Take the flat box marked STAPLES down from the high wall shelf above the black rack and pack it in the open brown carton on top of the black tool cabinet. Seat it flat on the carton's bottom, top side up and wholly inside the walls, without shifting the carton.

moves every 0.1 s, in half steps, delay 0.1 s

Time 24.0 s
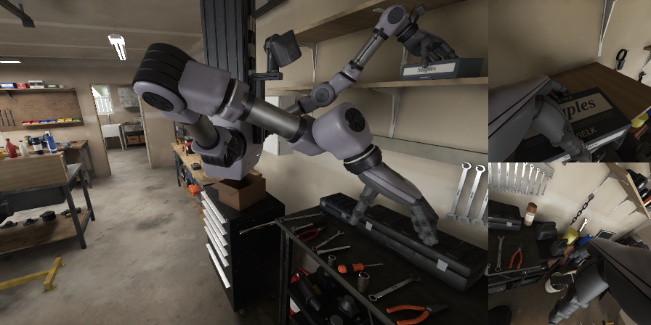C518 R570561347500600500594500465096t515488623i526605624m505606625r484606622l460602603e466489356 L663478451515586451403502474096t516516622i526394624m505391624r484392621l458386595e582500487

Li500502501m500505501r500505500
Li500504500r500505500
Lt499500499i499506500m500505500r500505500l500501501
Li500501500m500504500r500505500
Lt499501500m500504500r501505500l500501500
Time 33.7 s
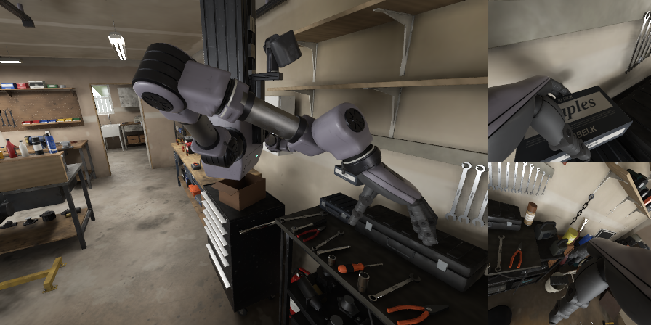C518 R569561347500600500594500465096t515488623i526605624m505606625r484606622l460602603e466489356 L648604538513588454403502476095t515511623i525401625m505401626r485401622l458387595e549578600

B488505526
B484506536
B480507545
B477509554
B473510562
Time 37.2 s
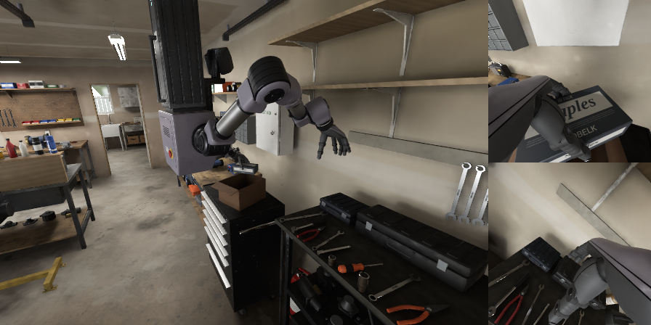C518 R588561476500600500586500550096t515488623i526605624m505606625r484606622l460602603e516489402 L499638665545588482459503409095t516511623i525401625m505401626r485402622l458387595e404610601

L500576502t498488502i499514502r500503500
L500578500
L500578500
L498578502
L500574502
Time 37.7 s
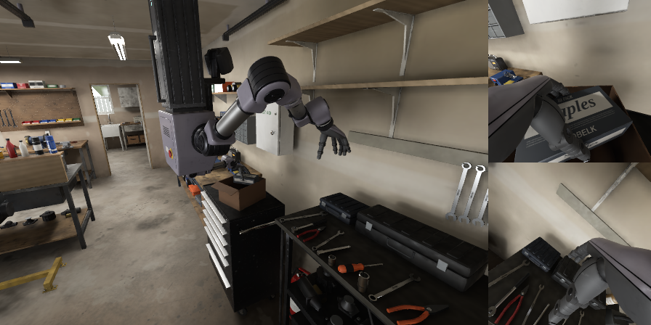C518 R588561476500600500586500550096t515488623i526605624m505606625r484606622l460602603e516489402 L499662665545588483459503409095t515511623i525401625m505401626r485401622l458387595e410616593

L500574500
L500568500
L498562502
L500552502t500488502i499514502r500505501
L500544500
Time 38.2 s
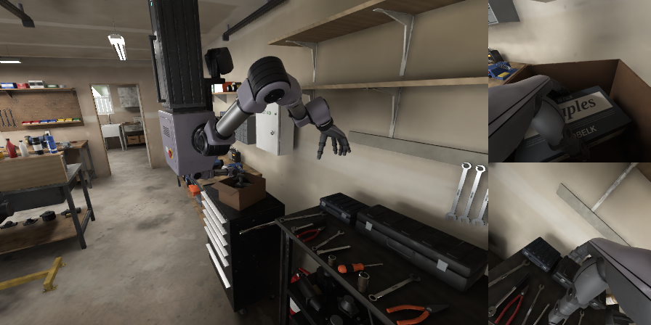C518 R588561476500600500586500550096t515488623i526605624m505606625r484606622l460602603e516489402 L499681665545588483459503409095t515511623i525401625m505401626r485401622l458387595e419617590

L500534500
L500528502
L500522502
L500518500
L500516500
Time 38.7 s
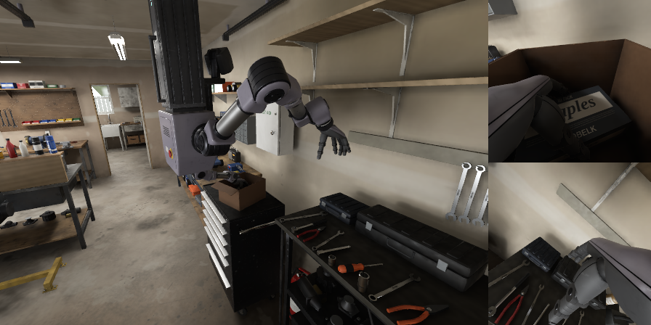C518 R588561476500600500586500550096t515488623i526605624m505606625r484606622l460602603e516489402 L499689665545588483459503409095t515511623i525401625m505401626r485401622l458387595e423617591

L502512502
L500506502
hold
hold
hold
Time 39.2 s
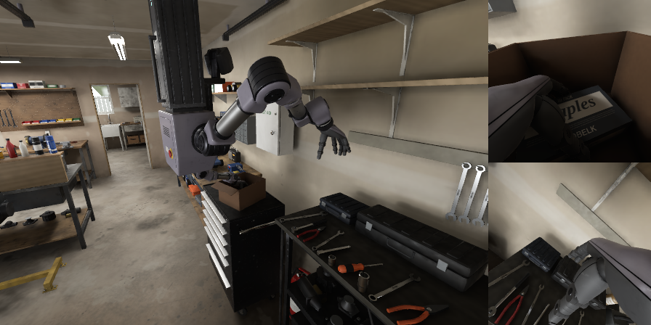C518 R588561476500600500586500550096t515488623i526605624m505606625r484606622l460602603e516489402 L499692665545588483459503409095t515511623i525401625m505401626r485401622l458387595e425616591

L500500500t500492502i500511502m499507500r500503500
Lt500497501i500504501m500502500r500501500
Lt500499500i500499500m500499500r500499500
Lt500499500l500499499
Lt500499500m500499500r500499500l500498499
Lt500501500i500500501r500499500l500498498
Lt500502500i500498500m500497500r500497500l499497497
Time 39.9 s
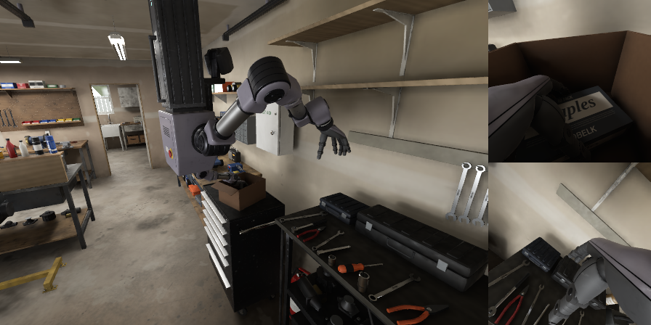C518 R588561476500600500586500550096t515488623i526605624m505606625r484606622l460602603e516489402 L499692665545588483459503409096t515513622i526398625m505399626r484400622l457385594e425616591

L500500500t500504499i501494499m500493499r499493499l499497496
Lt500505497i501491496m500490496r499490497l498491490
Lt500507496i501490495m500488494r499489495l497488485
Lt500508495i501489494m500489493r499489494l498491489
Lt500505497i501490494l499496494
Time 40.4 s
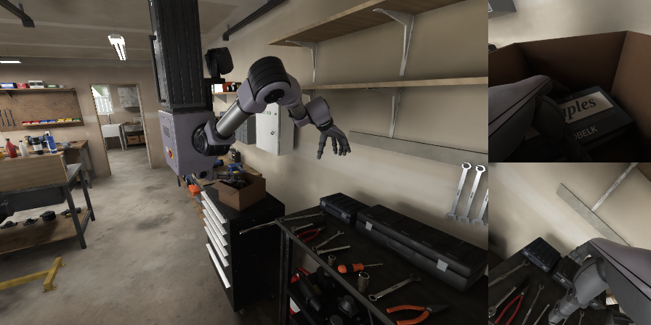C518 R588561476500600500586500550096t515488623i526605624m505606625r484606622l460602603e516489402 L499692665545588483459503409096t515522618i526390623m505386621r483387618l456377585e425616591

Lt500501499i501492495m500497498
Li501493495
Li501494496l500500501
Li501495496
Li501496496l500501502
Ll500502502
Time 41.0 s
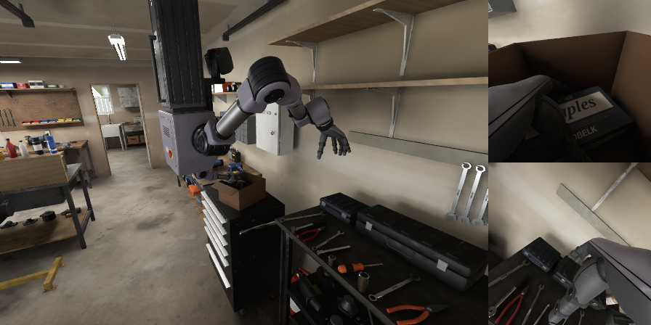C518 R588561476500600500586500550096t515488623i526605624m505606625r484606622l460602603e516489402 L499692665545588483459503409096t515523617i527383619m505381618r483382615l455375582e425616591

Ll500502503
Li500502500l500502502
L500498500l500502503
L500484500
L500466500l500502503
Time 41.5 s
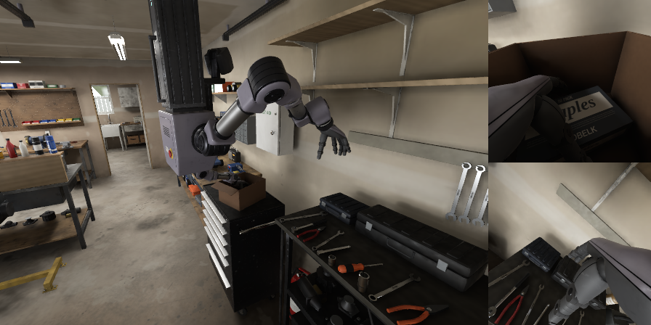C518 R588561476500600500586500550096t515488623i526605624m505606625r484606622l460602603e516489402 L499691665545588483460503409096t515523617i527382617m505381618r483382615l456378586e424617591

L500450500l501502503
L500438500l501502503
L500424500l501502503
L500412502l501502502
L500406500l501502502
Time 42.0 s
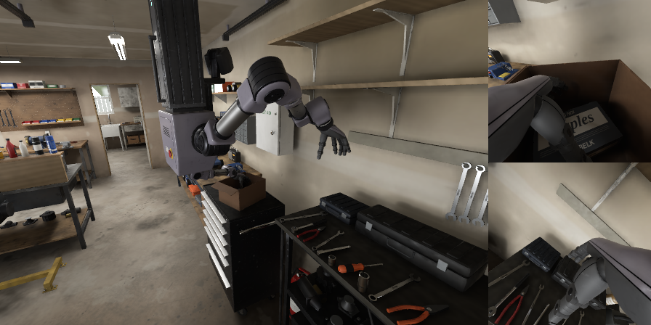C518 R588561476500600500586500550096t515488623i526605624m505606625r484606622l460602603e516489402 L499675665545588483460503409096t515523617i527382617m505381618r483382615l457382591e416617590

L500400500l500501501
L498396500l500501500
L497396497l500501501
L484402490l500501501
L469410483
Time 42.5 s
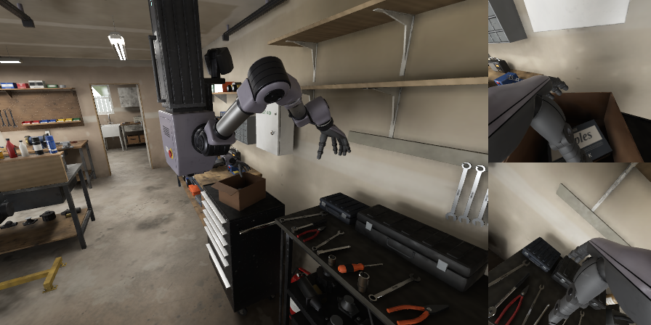C518 R588561476500600500586500550096t515488623i526605624m505606625r484606622l460602603e516489402 L498645664545588483460503408096t515523617i527382617m505381618r483382615l458387595e403612597

L456424476
L449436470
L449456472l500501500
L456470476
L475484484
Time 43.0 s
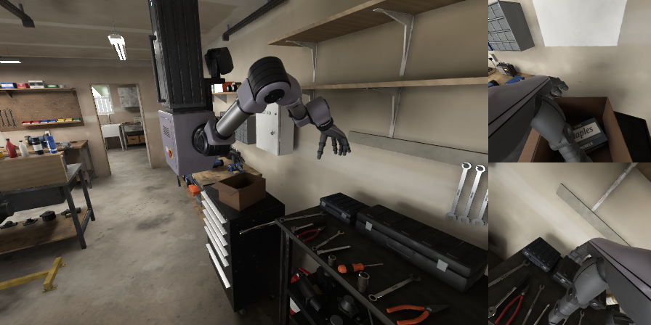C518 R588561476500600500586500550096t515488623i526605624m505606625r484606622l460602603e516489402 L486631658545588484460503408096t515523617i527382617m505381618r483381615l458387595e383600605

hold
Ll500500501
hold
hold
hold
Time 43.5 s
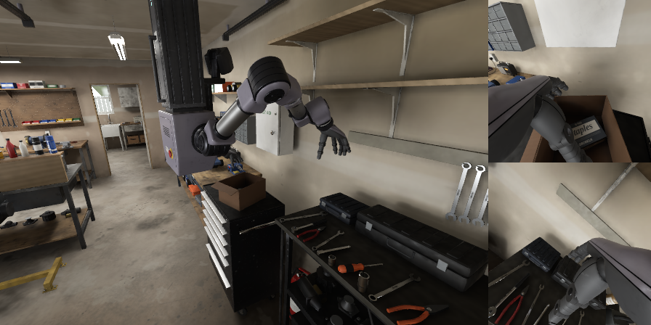C518 R588561476500600500586500550096t515488623i526605624m505606625r484606622l460602603e516489402 L484629656545588483459503409096t515523617i527382617m505381618r483381615l458387596e377594608

hold
Ll500499499
hold
hold
hold
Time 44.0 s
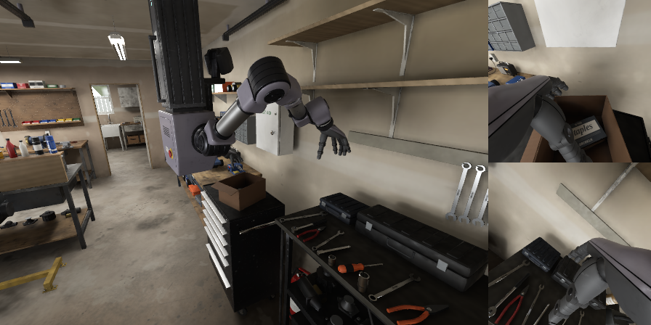C518 R588561476500600500586500550096t515488623i526605624m505606625r484606622l460602603e516489402 L484629656545588483459503409096t515523617i527382617m505381618r483381615l458388596e377594608

hold
hold
hold
hold
hold
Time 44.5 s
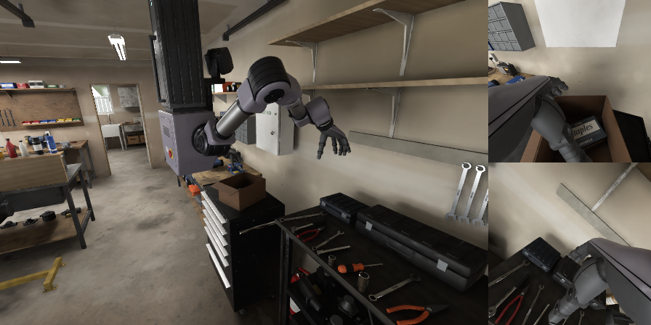C518 R588561476500600500586500550096t515488623i526605624m505606625r484606622l460602603e516489402 L484629656545588483459503409096t515523617i527382617m505381618r483381615l458388596e377594608

done
